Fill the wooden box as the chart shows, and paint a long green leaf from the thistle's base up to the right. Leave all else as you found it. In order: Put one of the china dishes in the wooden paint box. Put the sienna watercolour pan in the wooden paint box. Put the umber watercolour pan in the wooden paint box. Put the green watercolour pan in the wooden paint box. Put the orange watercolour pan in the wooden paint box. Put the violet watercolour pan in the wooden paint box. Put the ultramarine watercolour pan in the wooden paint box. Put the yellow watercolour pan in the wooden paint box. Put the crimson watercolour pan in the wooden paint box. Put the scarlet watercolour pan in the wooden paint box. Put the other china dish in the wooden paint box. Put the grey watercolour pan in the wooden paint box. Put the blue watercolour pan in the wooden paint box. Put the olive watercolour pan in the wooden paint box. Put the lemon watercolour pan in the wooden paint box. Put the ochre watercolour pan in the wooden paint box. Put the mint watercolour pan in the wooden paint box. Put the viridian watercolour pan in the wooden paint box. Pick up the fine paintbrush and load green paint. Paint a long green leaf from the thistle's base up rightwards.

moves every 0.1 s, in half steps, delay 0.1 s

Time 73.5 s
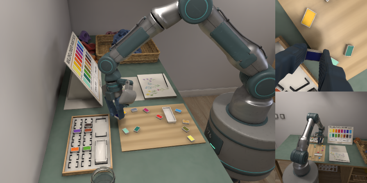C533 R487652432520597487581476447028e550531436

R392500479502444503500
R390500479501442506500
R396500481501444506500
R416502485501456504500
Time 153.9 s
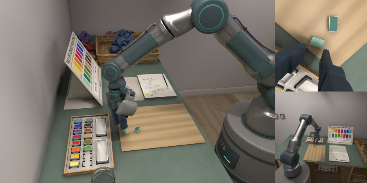C533 R495653416515597481560476424030e560532420

R511520501498510499500
R504510500
hold
R504496497502500501500
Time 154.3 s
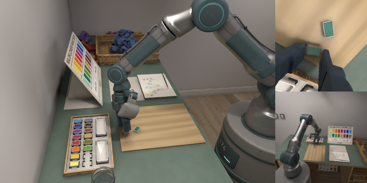C533 R497656417514597479554474420030e561531422

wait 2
R503498499500500500504
hold
R505502498
R508510497500498500500
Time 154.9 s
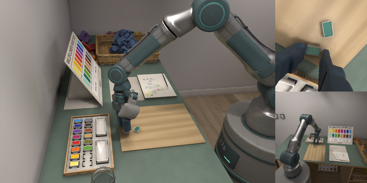C533 R498656417514597479554475419030e561531422

R511518496500496500500
R508518497
R504512497
R503504499
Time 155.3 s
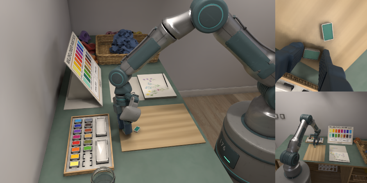C533 R499660416514597479555475420034e560532421

R503500499
hold
hold
R503500499500500500491
hold
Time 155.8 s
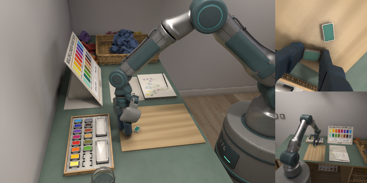C533 R499660416514597480555475420034e560533421

hold
hold
R501492498
R501478498
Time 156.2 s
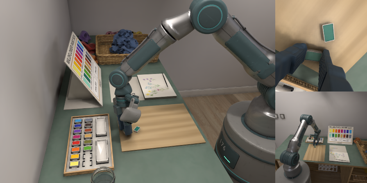C533 R499660416514597480555475420028e560533421

R497464492500496500500
R489454481500486500500
R472462459500468500500
R452480435502446501500
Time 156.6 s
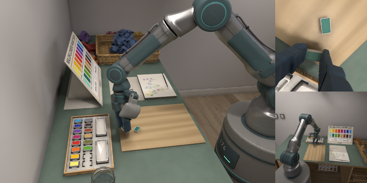C533 R497653414515597480561475425028e561531420

R437496416502432501500
R431500411502428501500
R431500412500428503500
R432500411499426503500
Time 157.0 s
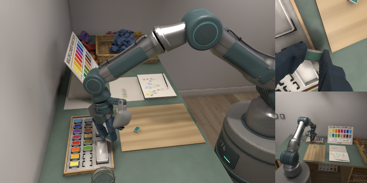C533 R483652396523597491590476463028e553541409

R436500416499432503500
R442502426501440502500
R457508447500456502500
R477522470500474502500
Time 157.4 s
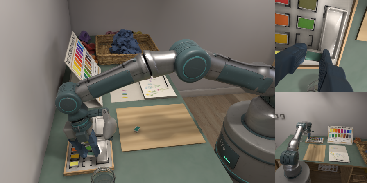C533 R469653380524597502597476509028e545562396

R494522490498490502500
R500510498
hold
hold
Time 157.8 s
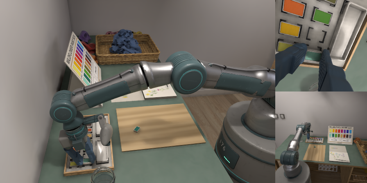C533 R466656377523597504596476516028e542570393

R504498502
hold
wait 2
R502502502500498500500
R502504502
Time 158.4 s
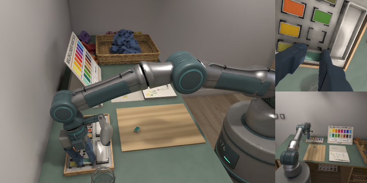C533 R467657377523597504596477516028e542570393

R502506502
R502502502
hold
hold
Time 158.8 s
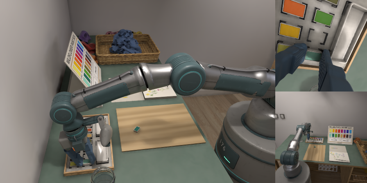C533 R466658377523597504596476517028e542572393

R504498500
hold
R504498500500500500510
hold
R504496502
R504484502
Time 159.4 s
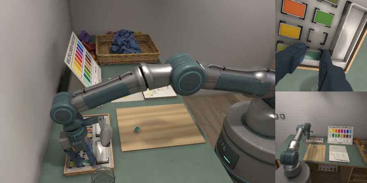C533 R466658377523597504596476517035e542572393

R504478504500498500500
R517470517500490500492
R536468536500482500500
R556478558500470500500
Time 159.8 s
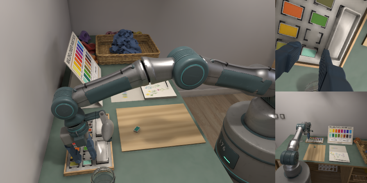C533 R468653380523597505595477522038e543566394

R570490577502462500500
R576498585502458500500
R577498585502456499500
R576498584503456499500
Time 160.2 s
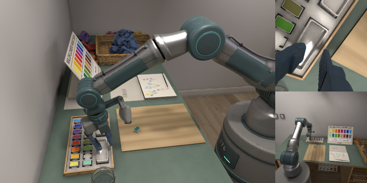C533 R483652396520597511585477548030e552545399

R576498585503456499500
R576498586503456499500
R576498584504456498500
R569500578502460497500
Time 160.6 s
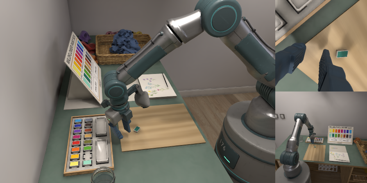C533 R499652414516597518565476573030e562530406

R557504565501468499500
R537514542503480500500
R518520519503490500500
R507516505502496499500
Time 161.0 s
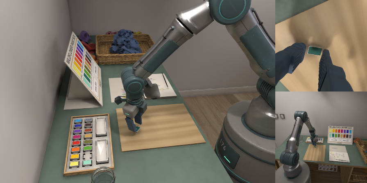C533 R509655426512597521548476584030e568523412

hold
R502498499
hold
hold
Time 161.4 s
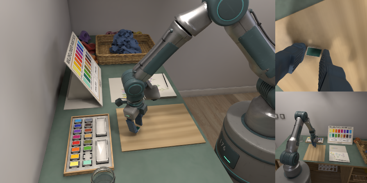C533 R510656426512597522547475585030e567524412

hold
hold
R500496500
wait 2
R502498499
hold
R502498499500500500504
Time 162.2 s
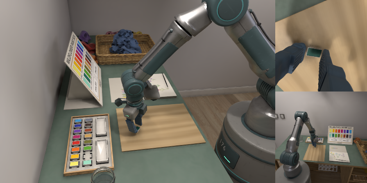C533 R509656426512597522547475585030e567524412

hold
hold
hold
R504502502
R509512508
